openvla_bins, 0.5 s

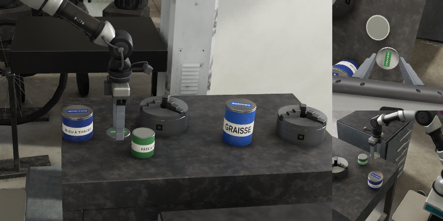R -146 59 1689, -6 90 43, 17 43 -88, 71. Camera 900, 6 -90 -43

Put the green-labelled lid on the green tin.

135 125 132 128 128 128 122
